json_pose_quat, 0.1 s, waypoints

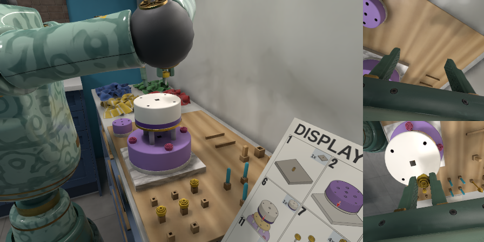R 413 -114 298, 0 -1 -100, 100 10 0, 22. L 451 195 193, 5 -18 -98, 94 34 -1, 80. Base. Camera 256 -721 431, 29 87 -40, 95 -32 -1
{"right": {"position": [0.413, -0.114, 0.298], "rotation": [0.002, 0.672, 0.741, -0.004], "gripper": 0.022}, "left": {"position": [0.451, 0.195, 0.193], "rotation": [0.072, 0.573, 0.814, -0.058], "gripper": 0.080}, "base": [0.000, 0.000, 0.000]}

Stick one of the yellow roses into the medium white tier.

{"right": {"position": [0.416, -0.085, 0.297], "rotation": [-0.001, 0.672, 0.741, 0.005], "gripper": 0.000}, "left": {"position": [0.451, 0.194, 0.192]}}
